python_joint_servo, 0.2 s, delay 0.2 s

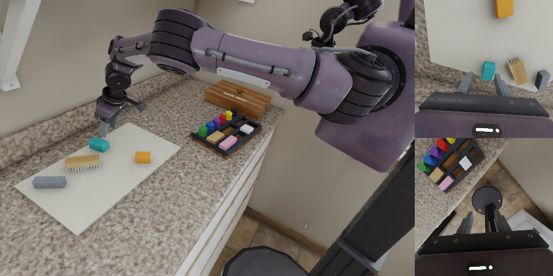R joints 151 31 -110 143 -54 41 -131, 267 -78 291, 0 0 -100, -39 -92 0, 48. L joints 99 42 -127 58 -57 8 -34, 640 441 90, 22 16 -96, -57 82 0, 48. Torso joints 866. Base. Camera -37 670 577, 56 -59 -59, -65 -75 13
right.servo_j([2.635, 0.539, -1.920, 2.489, -0.950, 0.716, -2.289])
right.gripper.move(0.048)
left.servo_j([1.726, 0.730, -2.218, 1.020, -0.990, 0.147, -0.586])
left.gripper.move(0.048)
torso.move(0.866)
base.move(0.000, 0.000, 0.000)

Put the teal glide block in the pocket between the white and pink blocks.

right.servo_j([2.638, 0.543, -1.919, 2.491, -0.951, 0.719, -2.290])
left.servo_j([1.635, 0.713, -2.157, 0.851, -0.951, 0.175, -0.777])
